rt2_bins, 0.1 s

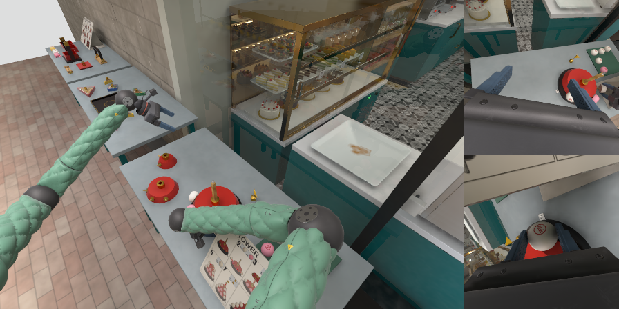R 695 65 89, 52 -40 -76, -69 34 -64, 55. L 913 456 373, 54 -54 -64, -71 -71 0, 110. Base. Camera 313 -254 998, 61 39 -69, 53 -85 -1

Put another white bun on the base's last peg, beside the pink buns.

0 131 131 126 128 128 128 151 128 128 128 128 128 128 0 128 128 128
